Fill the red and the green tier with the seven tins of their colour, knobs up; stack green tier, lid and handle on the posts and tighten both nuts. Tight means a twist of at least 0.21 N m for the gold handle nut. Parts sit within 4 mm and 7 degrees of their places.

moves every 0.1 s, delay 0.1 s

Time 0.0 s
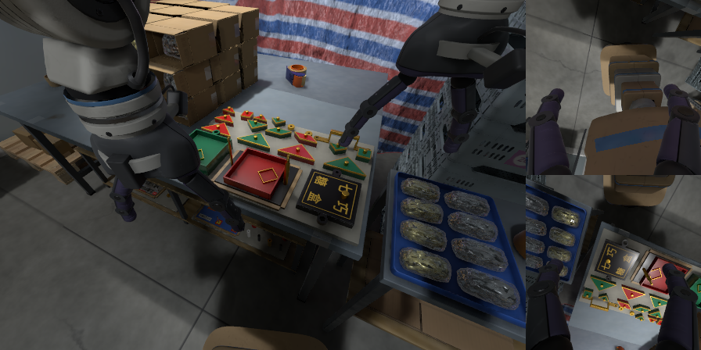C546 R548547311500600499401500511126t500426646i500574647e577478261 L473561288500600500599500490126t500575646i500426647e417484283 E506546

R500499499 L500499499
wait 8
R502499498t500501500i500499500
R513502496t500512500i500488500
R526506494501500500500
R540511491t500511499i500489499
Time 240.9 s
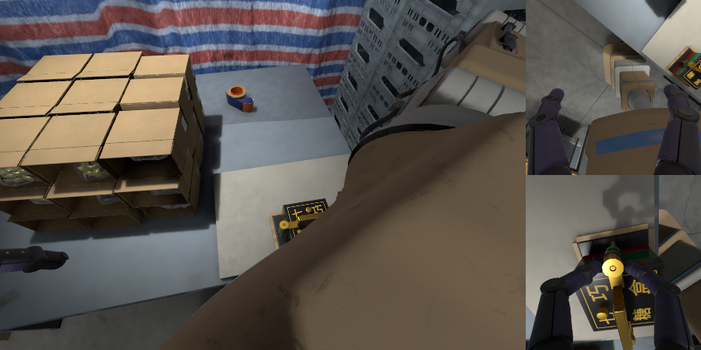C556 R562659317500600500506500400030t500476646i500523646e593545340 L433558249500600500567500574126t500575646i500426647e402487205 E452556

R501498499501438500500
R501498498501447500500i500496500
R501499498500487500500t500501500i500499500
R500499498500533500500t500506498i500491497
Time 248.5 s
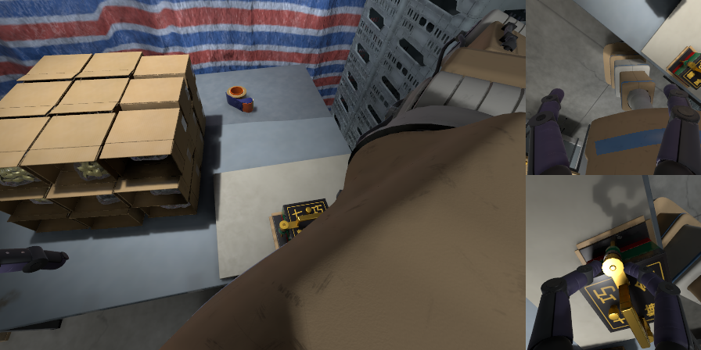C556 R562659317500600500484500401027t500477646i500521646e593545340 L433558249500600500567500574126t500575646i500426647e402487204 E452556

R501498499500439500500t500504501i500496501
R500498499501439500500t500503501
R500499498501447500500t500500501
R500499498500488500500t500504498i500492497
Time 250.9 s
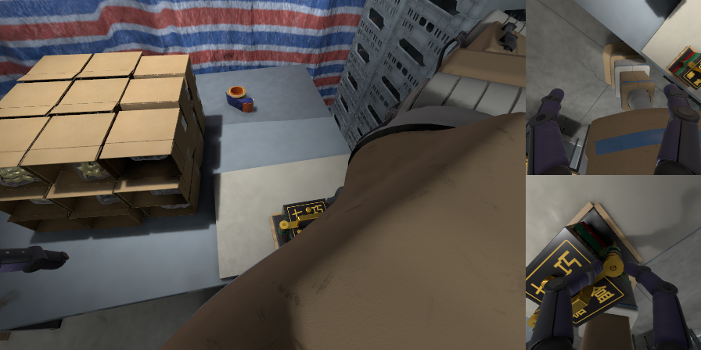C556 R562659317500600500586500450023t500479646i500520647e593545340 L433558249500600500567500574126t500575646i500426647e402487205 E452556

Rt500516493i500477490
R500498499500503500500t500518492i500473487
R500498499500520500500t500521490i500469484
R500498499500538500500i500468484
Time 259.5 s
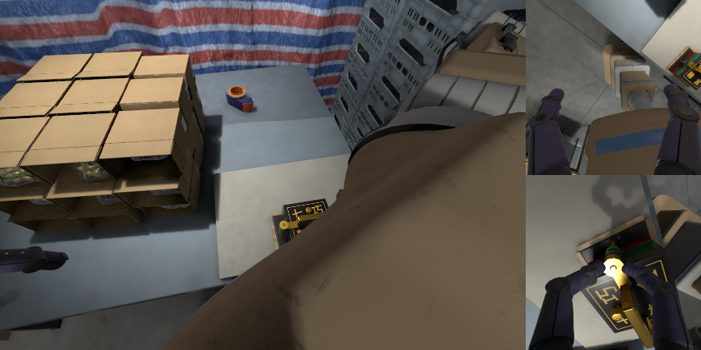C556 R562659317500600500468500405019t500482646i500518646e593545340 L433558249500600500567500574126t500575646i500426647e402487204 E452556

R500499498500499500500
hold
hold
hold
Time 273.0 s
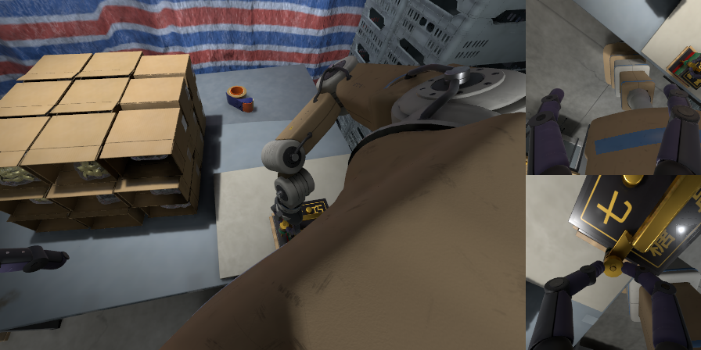C556 R517659310500600500562500422019t500481645i500517646e544568351 L433557249500600500567500574126t500575646i500426647e403487205 E452556

R500498499501512500500
R500498499500512500500
R500498499500512500500
R501498499500512500500
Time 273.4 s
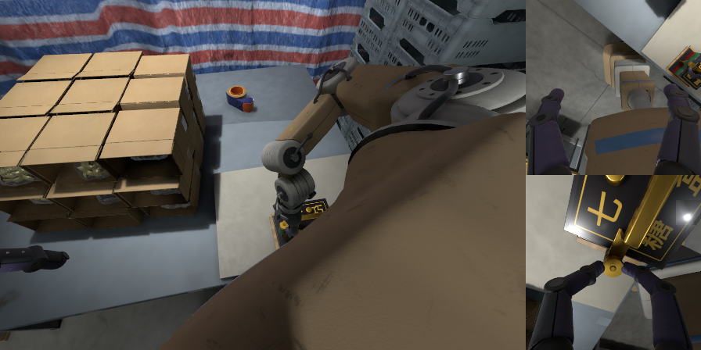C556 R517659310500600500548500413019t500481645i500517646e545569351 L433557249500600500567500574126t500575646i500426647e403487205 E452556

R500498499500511500500
R500498499500511500500
R500498499500511500500
R500498499500509500500
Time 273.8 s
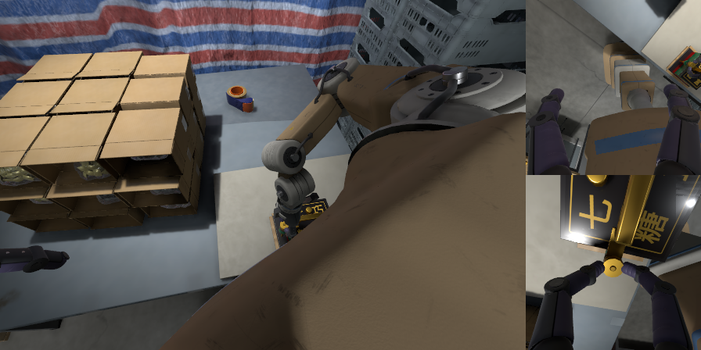C556 R517659310500600500533500406019t500481645i500517646e545569351 L433557249500600500567500574126t500575646i500426647e403487205 E452556

R501498499500506500500
R501498499500504500500
R500498498500504500500
R500498498501504500500e496498502
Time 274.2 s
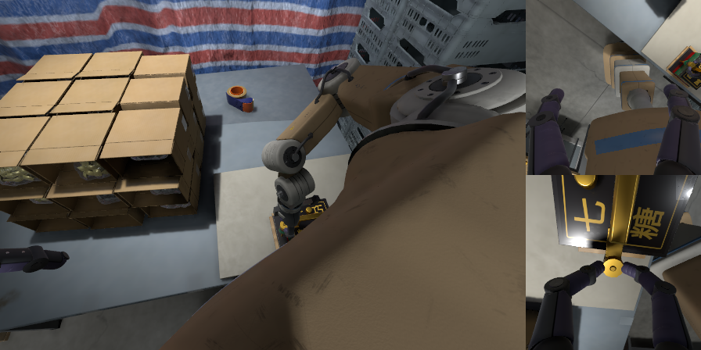C556 R517659310500600500524500403019t500481645i500517646e545569351 L433557249500600500567500574126t500575646i500426647e403487205 E452556

R501498499501504500500
R500498499500504500500
R500498499500504500500
R501498499500505500500
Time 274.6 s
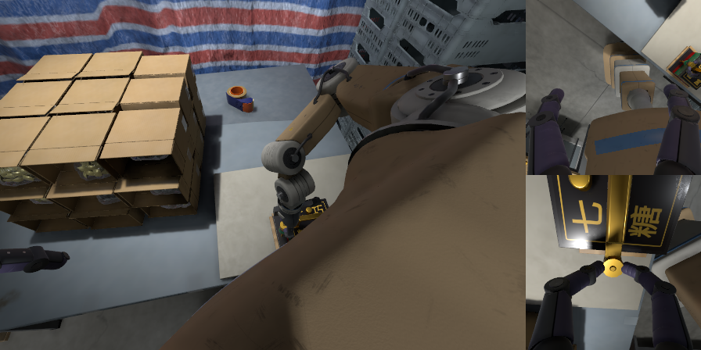C556 R517659309500600500519500402019t500481645i500517646e544569351 L434558249500600500567500574126t500575646i500426647e403487205 E452556

R501498499500505500500
R500498499500504500500
R500498499500504500500
R500498499500507500500
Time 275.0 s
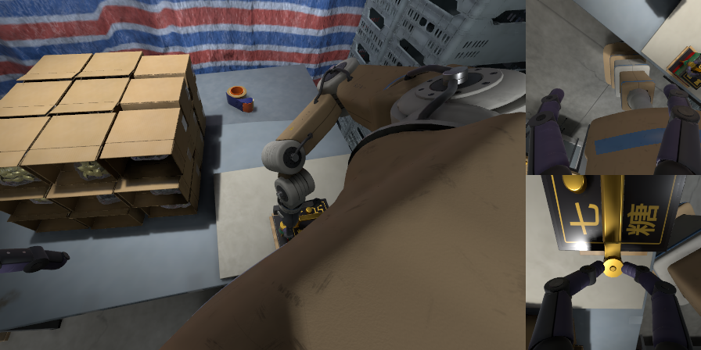C556 R517659310500600500514500401019t500481645i500517646e545569351 L434558249500600500567500574126t500575646i500426647e403487205 E452556

R501498499500510500500
R501498498500509500500
R500498498500506500500
R500498499500505500500
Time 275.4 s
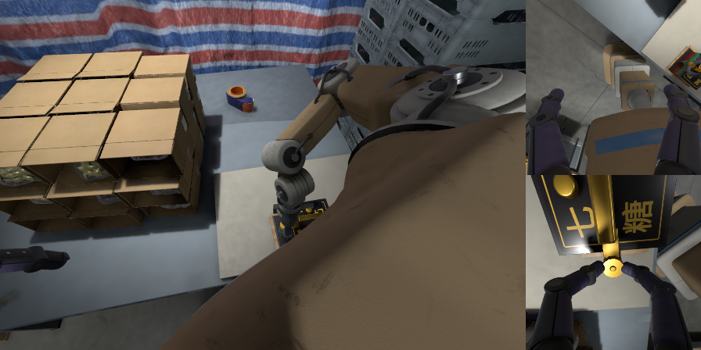C556 R517659310500600500502500400019t500481645i500517646e545569351 L433558249500600500567500574126t500575646i500426647e403487205 E452556

R501498499501505500500
R501498498501504500500
R500498498500504500500
R500498499500504500500
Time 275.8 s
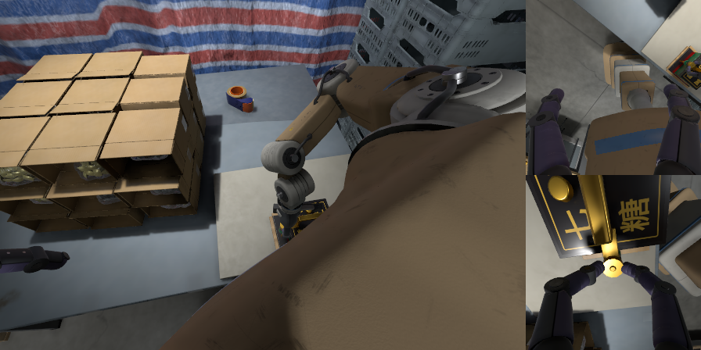C556 R517659309500600501497501400019t500481645i500517646e545569351 L434558249500600500567500574126t500575646i500426647e403487205 E452556

R501498499500505500500
R501498499500504500500
R500498499500504500500
R500498499500505500500
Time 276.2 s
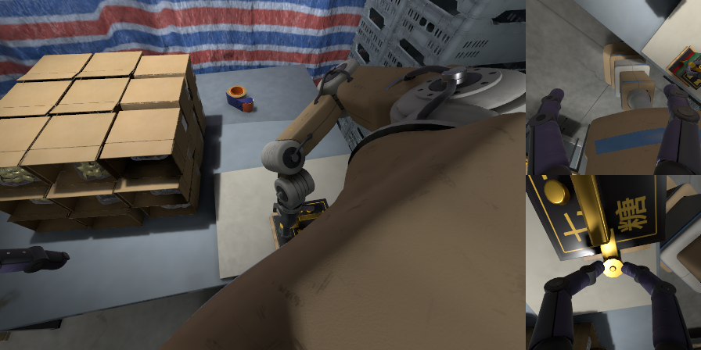C556 R517659309500600500491500400019t500481645i500517646e545569351 L434558249500600500567500574126t500575646i500426647e403487205 E452556

R500498498500505500500
R501498499500504500500
R501498499500504500500
R500498498500505500500
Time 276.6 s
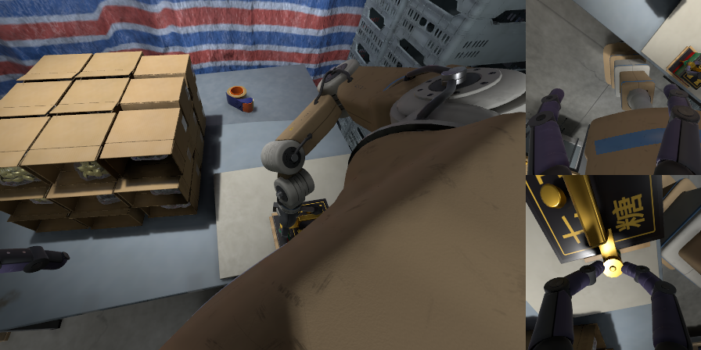C556 R517659309500600500486500401019t500481645i500517646e545569351 L433558249500600500567500574126t500575646i500426647e403487205 E452556

R500498498501505500500
R500498499501504500500
R500498499500504500500
R500498499500505500500
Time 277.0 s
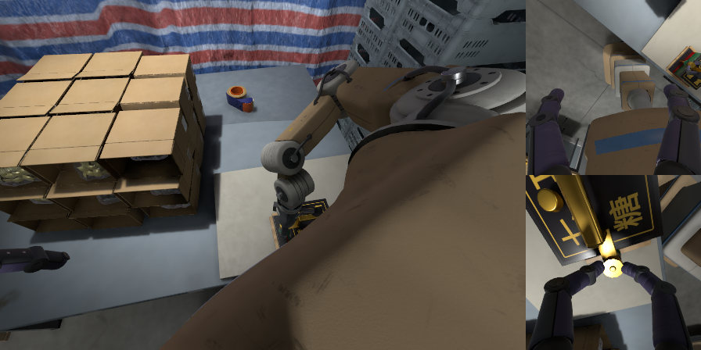C556 R517659309500600501480501402019t500481645i500517646e545570350 L434558249500600500567500574126t500575646i500426647e403487204 E452556

R500498499500505500500
R500498498500504500500
R500498499500504501500
R500498499500505501500
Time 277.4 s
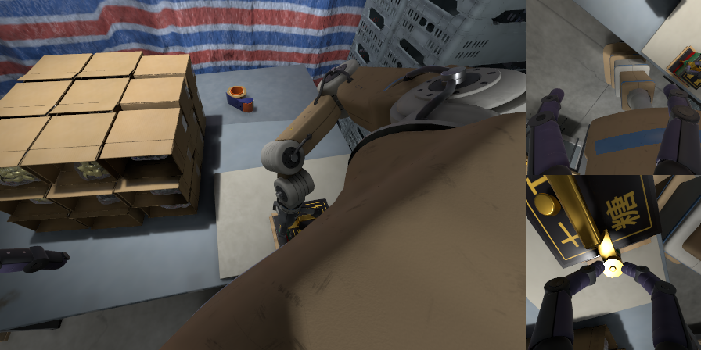C556 R517659309501600500475500403019t500481645i500517646e545570350 L433558249500600500567500574126t500575646i500426647e402487205 E452556

R500498499500505500500
R500498499500505500500
R500498498500504500500
R500499499500499500500
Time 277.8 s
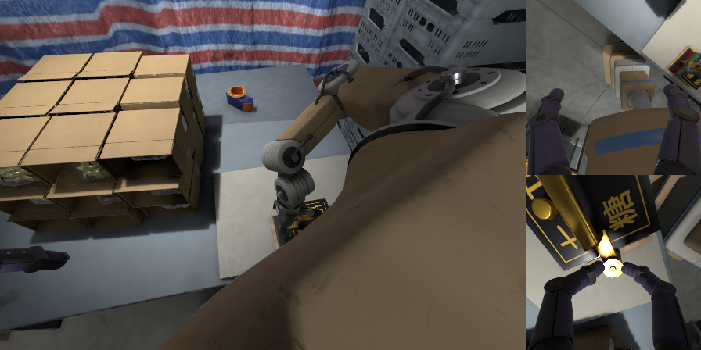C556 R517659310500600500469500405019t500481645i500517646e546570350 L433558249500600500567500574126t500575646i500426647e402487205 E452556

hold
hold
hold
hold
R500498499500502500500
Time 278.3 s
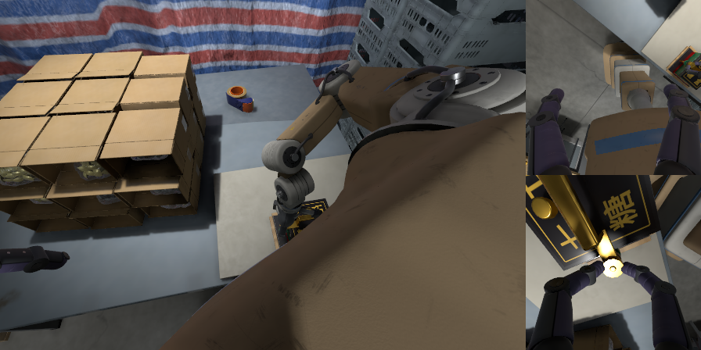C556 R517659310500600500471500404019t500481645i500517646e546570351 L433558249500600500567500574126t500575646i500426647e402487205 E452556

R500497499501504500500
R500497498501506500500
R500497498500506500500
R500498498500505500500
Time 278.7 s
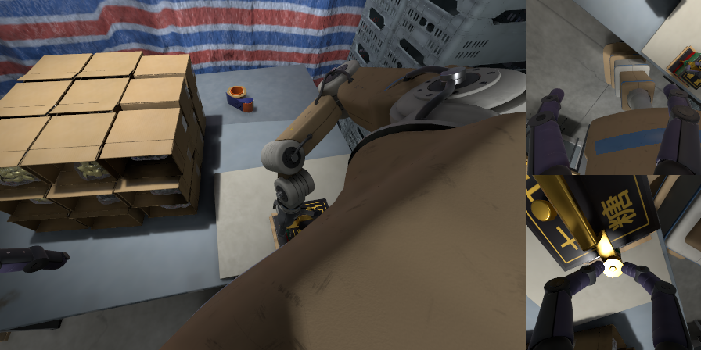C556 R517659310500600501467501406019t500481645i500517646e545570350 L433558249500600500567500574126t500575646i500426647e402487205 E452556

R500498498500505500500
R501497498500504500500
R501498499500503500500
R500498499500503500500
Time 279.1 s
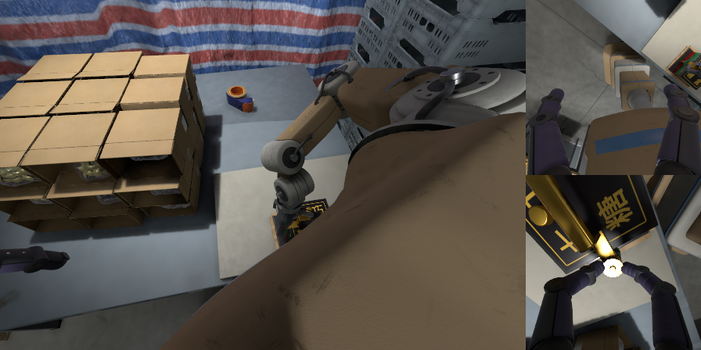C556 R517659309500600500461500408019t500481646i500517646e545570350 L433557249500600500567500574126t500575646i500426647e402487204 E452556

hold
R500498498500502500500
R500498498500503500500
hold
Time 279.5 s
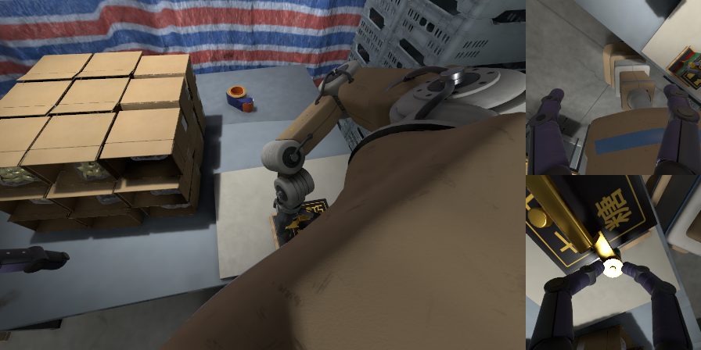C556 R517659310500600500459500409019t500481645i500517646e546570350 L434557249500600500567500574126t500575646i500426647e402487204 E452556

R500497498500502500500
R500497498500503500500
hold
R501498499500502500500
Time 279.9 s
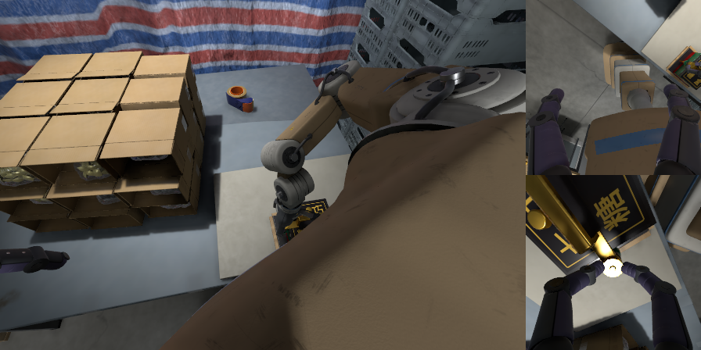C556 R517659309500600500457500410019t500481646i500517646e545570350 L433558249500600500567500574126t500575646i500426647e402487204 E452556

R501498499500502500500
R500498498501503500500
hold
R500498499500503500500
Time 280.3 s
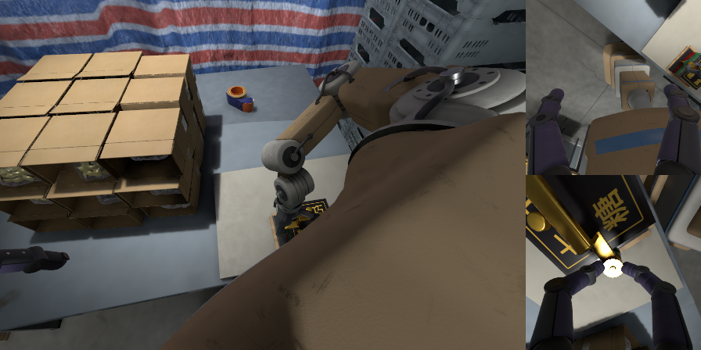C556 R517659309500600500455500411019t500481646i500517646e545570350 L433557249500600500567500574126t500575646i500426647e402487204 E452556

hold
R500498498500503500500
hold
R500498499500504500500
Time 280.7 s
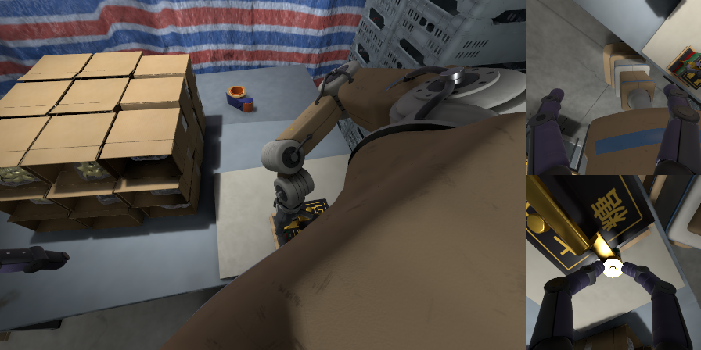C556 R517659309500600500453500412019t500481646i500517646e545570350 L433557249500600500567500574126t500575646i500426647e402487204 E452556

R501498499500505500500
R501498498500506500500
R500498498500506500500
R500498499500506500500
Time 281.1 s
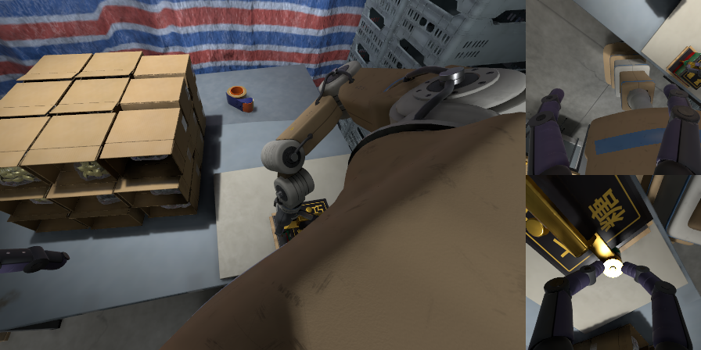C556 R517659309500600500448500414019t500481646i500517646e546570350 L433558249500600500567500574126t500575646i500426647e403487204 E452556

R500498499500505500500
R500498498501504500500
R500498498501503500500
R500498499500503500500
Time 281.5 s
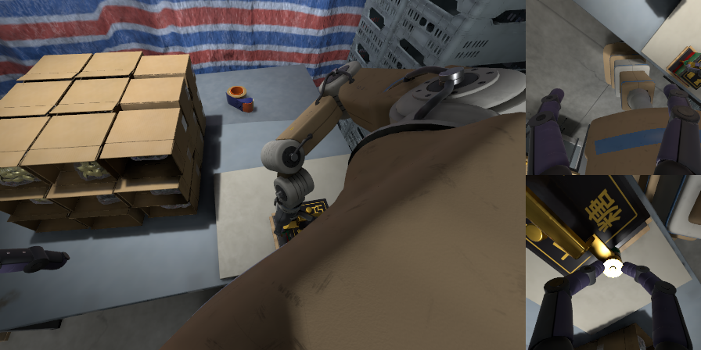C556 R517659310501600500444500417020t500481646i500517646e546570350 L433557249500600500567500574126t500575646i500426647e402487204 E452556

hold
R500498498500503500500
R500499498500500500500
hold
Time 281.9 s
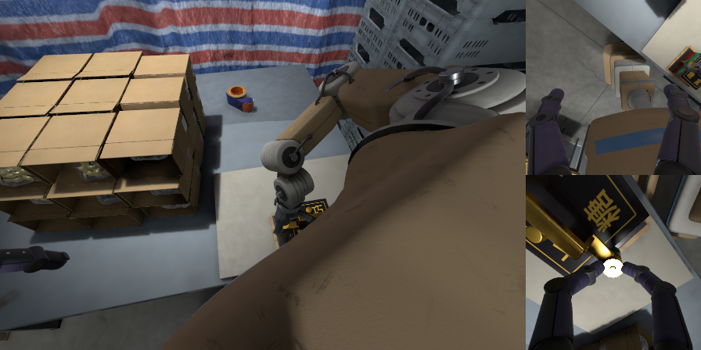C556 R517659309501600500442500419020t500481646i500517646e546570350 L433557249500600500567500574126t500575646i500426647e402487204 E452556

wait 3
Rt500512495i500481492
Rt500501500i500499500
Rt500498500i500502500
Rt500496500i500504500
